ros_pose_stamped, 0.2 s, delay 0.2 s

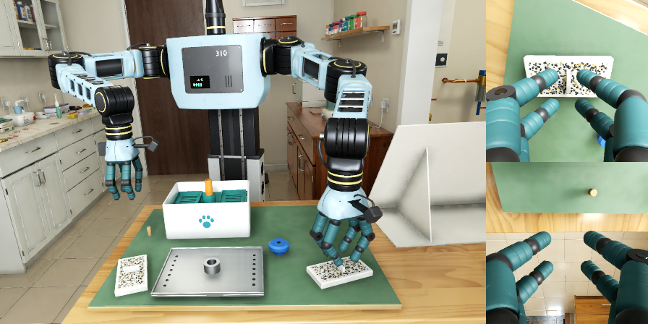R 480 -118 114, 0 -1 -100, 98 22 0, 32, tips 18 -24 131, 19 25 131, -19 23 131, -19 -24 131. L 586 390 60, 0 0 -100, 53 -85 0, 18, tips 19 17 131, 19 -17 131, -19 -17 131, -19 17 131. Base. Camera 1170 359 416, -93 -24 -29, -24 97 -4
right_pose: {position: {x: 0.4804, y: -0.1175, z: 0.1145}, orientation: {x: 0.626, y: 0.780, z: -0.002, w: 0.003}}
right_gripper: {position: 0.0319}
right_thumb: {thumb_x: 0.0182, thumb_y: -0.0236, thumb_z: 0.1309}
right_index: {index_x: 0.0186, index_y: 0.0245, index_z: 0.1306}
right_middle: {middle_x: -0.0186, middle_y: 0.0235, middle_z: 0.1306}
right_ring: {ring_x: -0.0186, ring_y: -0.0237, ring_z: 0.1308}
left_pose: {position: {x: 0.5856, y: 0.3896, z: 0.0597}, orientation: {x: 0.962, y: 0.273, z: -0.003, w: 0.000}}
left_gripper: {position: 0.0178}
left_thumb: {thumb_x: 0.0185, thumb_y: 0.0172, thumb_z: 0.1309}
left_index: {index_x: 0.0186, index_y: -0.0168, index_z: 0.1308}
left_middle: {middle_x: -0.0186, middle_y: -0.0166, middle_z: 0.1309}
left_ring: {ring_x: -0.0186, ring_y: 0.0170, ring_z: 0.1312}
base: {forward: 0.0000, left: 0.0000, turn_left: 0.000}

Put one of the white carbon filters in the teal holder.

right_pose: {position: {x: 0.4804, y: -0.1176, z: 0.1144}, orientation: {x: 0.626, y: 0.780, z: -0.002, w: 0.003}}
right_gripper: {position: 0.0322}
right_index: {index_x: 0.0186, index_y: 0.0250, index_z: 0.1306}
right_middle: {middle_x: -0.0186, middle_y: 0.0237, middle_z: 0.1306}
right_ring: {ring_x: -0.0186, ring_y: -0.0234, ring_z: 0.1310}
left_pose: {position: {x: 0.5866, y: 0.3882, z: 0.0439}, orientation: {x: 0.962, y: 0.273, z: -0.001, w: 0.004}}
left_gripper: {position: 0.0166}
left_thumb: {thumb_x: 0.0185, thumb_y: 0.0147, thumb_z: 0.1309}
left_index: {index_x: 0.0186, index_y: -0.0150, index_z: 0.1309}
left_middle: {middle_x: -0.0186, middle_y: -0.0143, middle_z: 0.1309}
left_ring: {ring_x: -0.0186, ring_y: 0.0145, ring_z: 0.1312}
base: {forward: 0.0001, left: -0.0001, turn_left: 0.000}
